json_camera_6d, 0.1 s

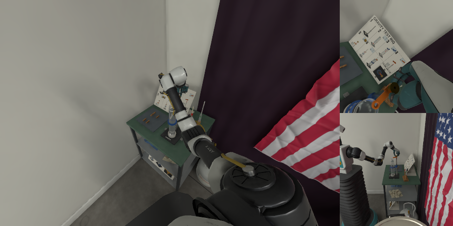R 60 -111 765, -1 74 67, 31 -64 71, 20, tips 14 29 124, 24 64 125, 6 63 125, -10 43 56, -22 42 51. Base. Head -33 42. Camera 799, 0 -74 -67
{"arm": {"position": [0.060, -0.111, 0.765], "rotation": [-0.952, -0.210, 0.223, 0.306, -0.640, 0.705], "gripper": 0.020, "thumb": [0.014, 0.029, 0.124], "index": [0.024, 0.064, 0.125], "middle": [0.006, 0.063, 0.125], "ring": [-0.010, 0.043, 0.056], "little": [-0.022, 0.042, 0.051]}, "base": [0.000, 0.000, 0.000], "head": [-0.582, 0.733]}

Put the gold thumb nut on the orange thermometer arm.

{"arm": {"position": [0.059, -0.112, 0.765], "rotation": [-0.715, -0.464, 0.522, 0.699, -0.478, 0.532], "gripper": 0.005, "thumb": [0.017, 0.046, 0.119], "index": [0.023, 0.059, 0.123], "middle": [0.006, 0.055, 0.122], "ring": [-0.010, 0.043, 0.056], "little": [-0.021, 0.042, 0.051]}, "base": [0.000, 0.000, 0.000], "head": [-0.581, 0.733]}
